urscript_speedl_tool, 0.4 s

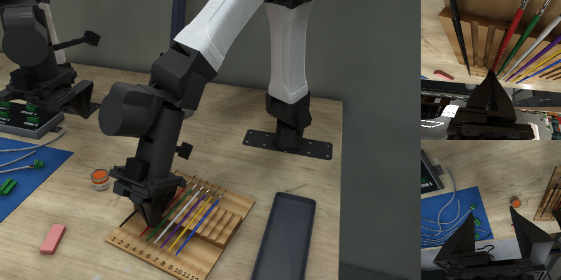R -269 349 612, 0 100 0, 95 0 -31, 75. L -92 458 430, -25 87 -43, 87 0 -49, 3. Camera 481, 0 56 83, 100 -1 0

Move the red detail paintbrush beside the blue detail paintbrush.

speedl(in_tool([0.000, 0.000, 0.000, 0.00, 0.00, 0.00]), a=5) # right
rq_move(0) # right
speedl(in_tool([-0.029, 0.027, -0.056, 0.00, 0.01, 0.01]), a=5) # left
rq_move(255) # left
